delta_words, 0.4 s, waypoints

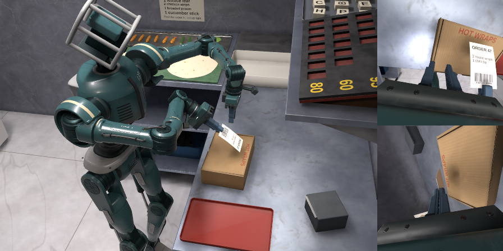R 59 1056 1287, 77 60 -22, -58 80 17, 0. L 116 1079 1388, -6 99 -11, -28 -13 -95, 25. Base. Camera 2128, -4 62 78, 100 6 0

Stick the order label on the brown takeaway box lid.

R left 9 down 67 near 2 tipaway 0 open 1 L right 20 down 28 near 76 tipaway 7 cw 1 tipleft 8 B500500500
